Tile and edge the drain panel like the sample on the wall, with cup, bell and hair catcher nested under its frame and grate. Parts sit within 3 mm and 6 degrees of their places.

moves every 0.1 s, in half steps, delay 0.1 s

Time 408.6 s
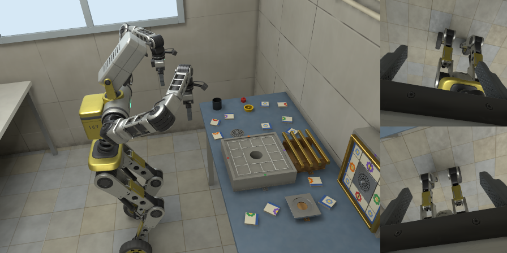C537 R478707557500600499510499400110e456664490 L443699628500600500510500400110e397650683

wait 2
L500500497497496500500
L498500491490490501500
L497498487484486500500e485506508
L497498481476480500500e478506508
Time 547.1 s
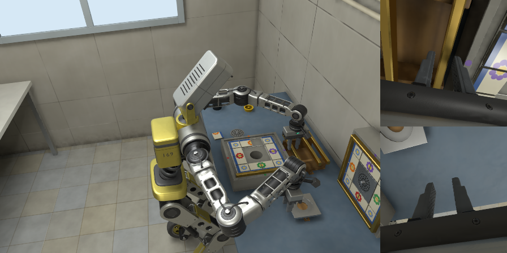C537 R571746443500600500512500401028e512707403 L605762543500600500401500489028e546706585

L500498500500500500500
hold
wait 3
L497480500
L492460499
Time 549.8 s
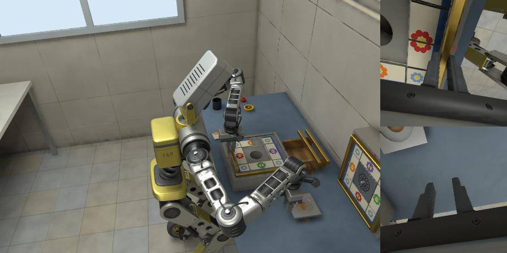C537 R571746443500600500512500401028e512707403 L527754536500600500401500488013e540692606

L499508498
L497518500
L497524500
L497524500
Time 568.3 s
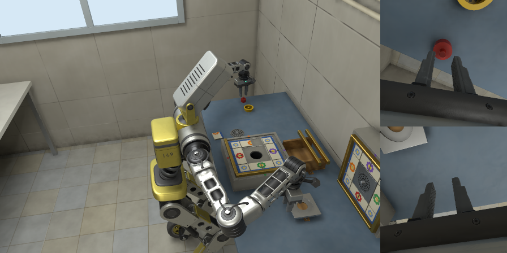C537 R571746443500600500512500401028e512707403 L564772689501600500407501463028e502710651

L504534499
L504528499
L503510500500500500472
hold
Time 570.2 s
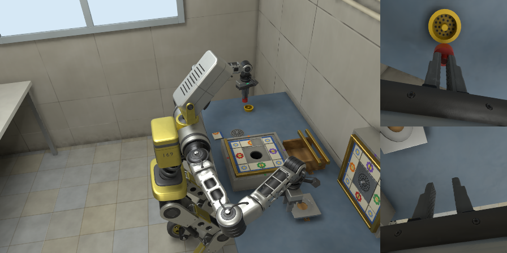C537 R571746443500600500512500401028e512707403 L564764665501600501407501463011e491706655

L497478394
L497478394
L497480394e514488495
L497482394e525484492
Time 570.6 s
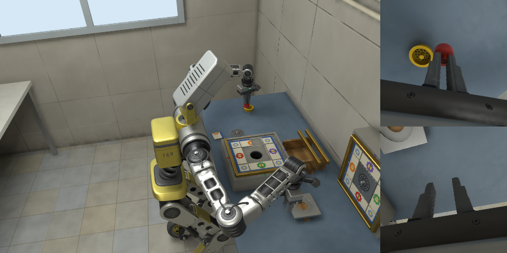C537 R571746443500600500512500401028e512707403 L563759644501600501407501463011e491705655

L497484394e530486489
L497486394e536488487
L497486394e544490483
L497486394e550488478
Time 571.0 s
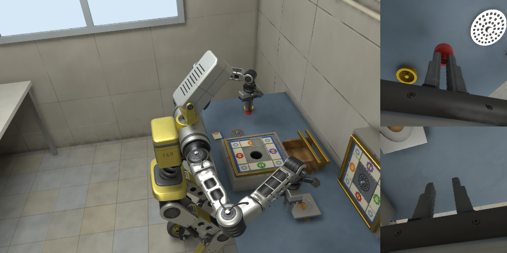C537 R571746443500600500512500401028e512707403 L562755621501600501407501463011e497702653

L497488394e550482475
L497488394
L497488394
L498490395
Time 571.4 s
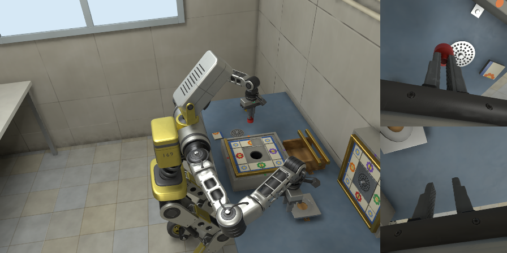C537 R571746443500600500512500401028e512707403 L561753598500600500407501463011e508699647

L497492394
L497492394e563482442
L497494394e561480436
L497496394e560486429
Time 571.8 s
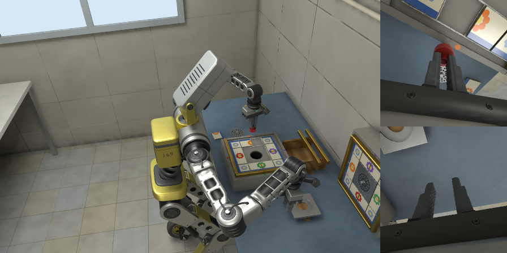C537 R571746443500600500512500401028e512707403 L560751574500600500407500463011e522696636

L497500394e558490420
L498502395e551490418
L498506403
L498510419
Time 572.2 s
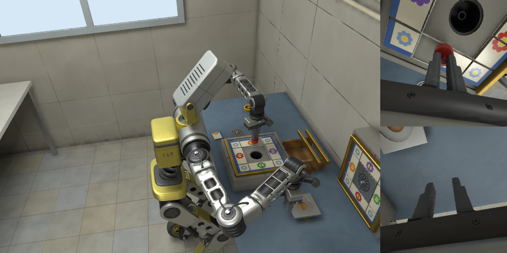C537 R571746443500600500512500401028e512707403 L559750551500600500407500463011e535693619

L499514445
L499516469
L499512487
hold
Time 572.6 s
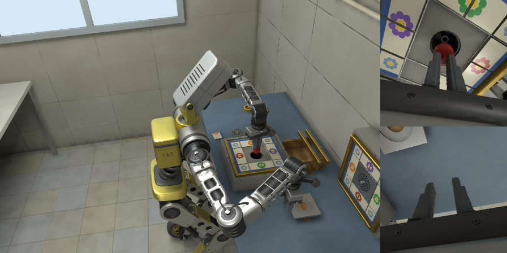C537 R571746443500600500512500401028e512707403 L559753538500600500407500463011e540694607

hold
hold
L500514500500502500500
L499530498
L499540498
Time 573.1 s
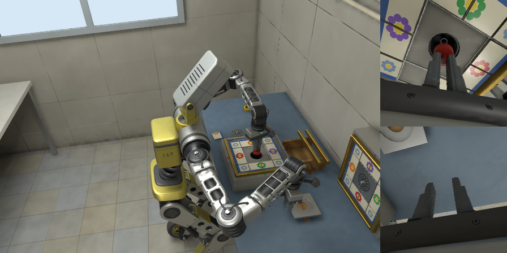C537 R571746443500600500512500401028e512707403 L559756537500600500407500463011e541696607

L500544500
L500550500
L500552500e505522496
L500544500e503516497
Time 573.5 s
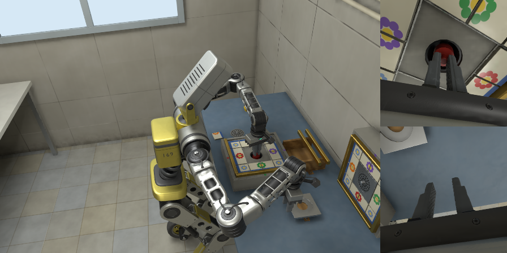C537 R571746443500600500512500401028e512707403 L558765537500600500407500464011e541700607

L500532500
L500522500
L500514500
hold
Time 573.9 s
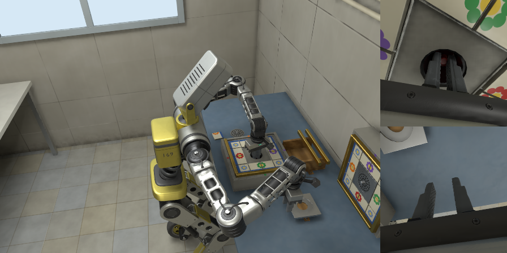C537 R571746443500600500512500401028e512707403 L558772537500600500407500464011e542703606

L500502500
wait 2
L500502500500500500510
L500502500500500500505
hold
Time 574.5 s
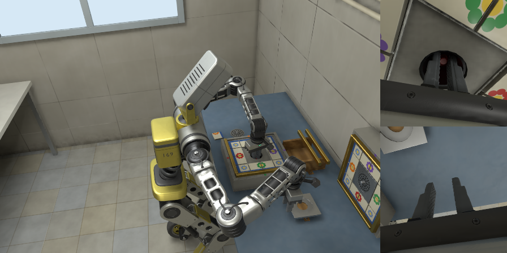C537 R571746443500600500512500401028e512707403 L558773537500600500407500464020e542704606

hold
L500490500
L500472500
L501456502
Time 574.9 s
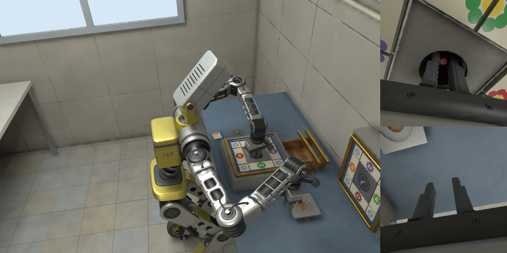C537 R571746443500600500512500401028e512707403 L558773537500600500407500464016e542703606

L501448502
L502450520
L502460548
L505474578e467484566
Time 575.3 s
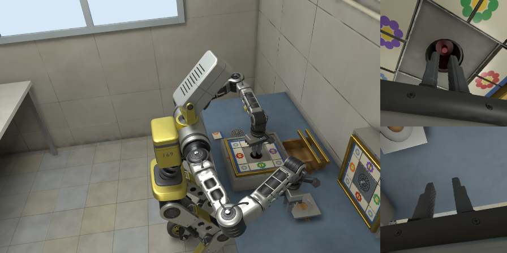C537 R571746442500600500512500401028e512707403 L559762539500600500407500464016e541699608

L506486598e456492581
L507494605e451500580
L507500608e447506576
L507502608e441508573
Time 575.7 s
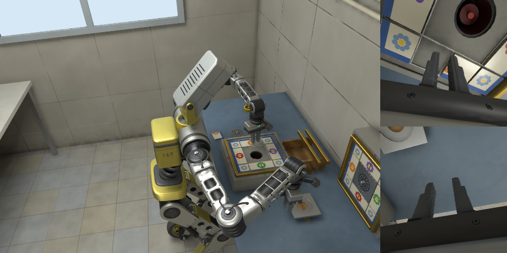C537 R571746443500600500512500401028e512707403 L560758559500600500407500464016e532697625

L507504608e439512567
L509506607e438512560
L507508605e440510550
L506510607e440512544
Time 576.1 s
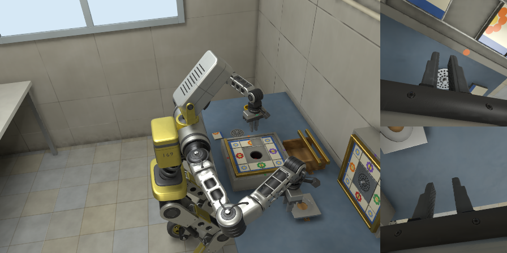C537 R571746443500600500512500401028e512707403 L562759582500600499407500464016e519699640

L507510608e442510537
L507512608
L509512607
L509512607
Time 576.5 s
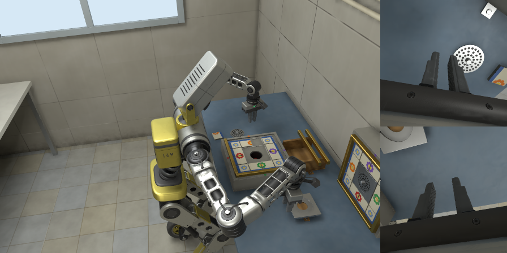C537 R571746443500600500512500401028e512708403 L564761606500600499407500464016e506702649

L507514605
L507516605
L507518605e478502508
L507520605
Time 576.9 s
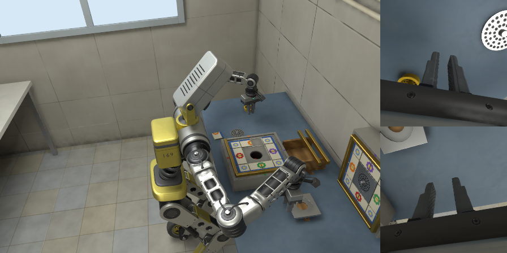C537 R571746443500600500512500401028e512707403 L566765632500600500407500464016e496705653

L507522605
L506526598
L507526587
L506526564
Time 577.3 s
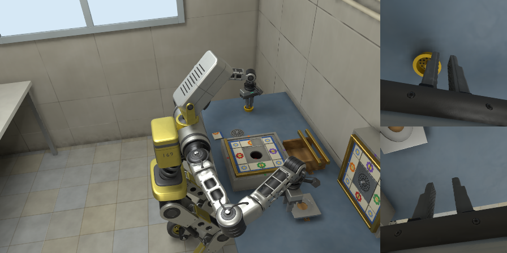C537 R571746443500600500512500401028e512707403 L567770655500600500407500463016e496707654

L504524541500500500500
L502516520
L502508506
hold
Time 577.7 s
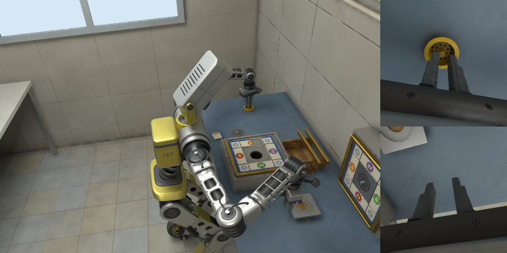C537 R571746443500600500512500401028e512707403 L568775662500600499407500464016e498709653

L500500500
hold
L500502500
L504508499
L506518500
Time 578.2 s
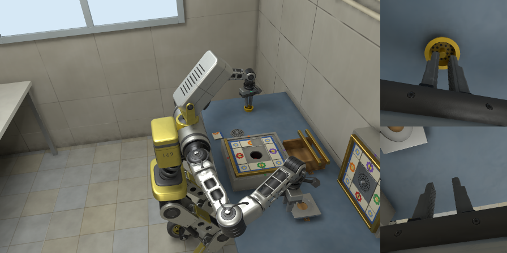C537 R571746443500600500512500401028e512707403 L568775662500600500407500463016e497709653

L503526500
L500524500
L502514499
L502506499500500500484
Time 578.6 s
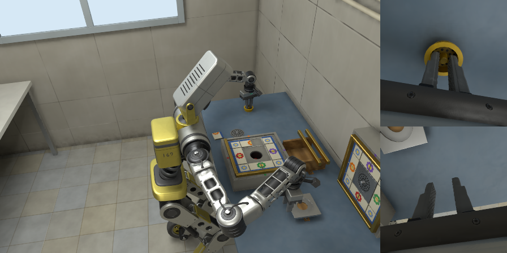C537 R571746443500600500512500401028e512707403 L569780663500600499407500463016e499711653

L500500500
hold
hold
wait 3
L499480493
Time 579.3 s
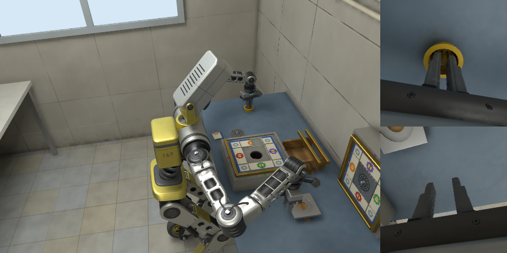C537 R571746443500600500512500401028e512707403 L569780662500600499407500463011e499711653

L497462481
L496452453e487476503
L495452425
L493458407
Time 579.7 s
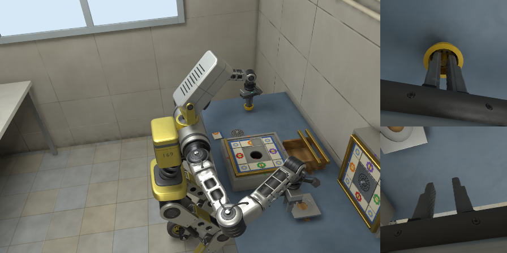C537 R571746443500600500512500401028e512707403 L568772655500600500407500463011e496707654

L491466402
L494470399
L493474397
L494476396500500500500e523486490
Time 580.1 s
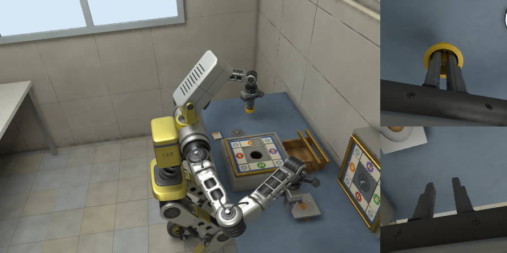C537 R571746443500600500512500401028e512707403 L567765634500600500407500463011e498705653

L493478397e532480485
L491480396
L491482396
L493482395
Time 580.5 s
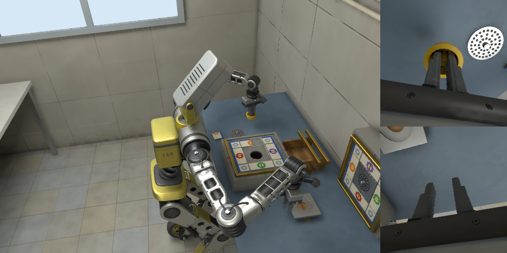C537 R571746443500600500512500401028e512707403 L565760614500600500407501463011e503702651

L493484395
L494486396e556482461
L494488396e558478454
L491488396
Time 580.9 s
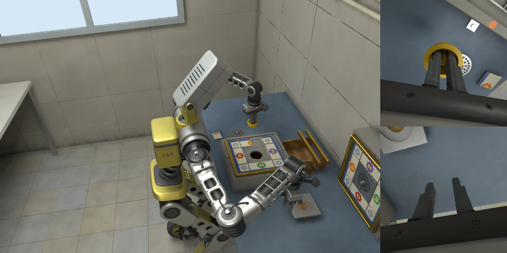C537 R571746443500600500512500401028e512707403 L563756588500600500407500463011e517698641

L491490396500500500500
L493492395
L494494393
L493496395e553488424
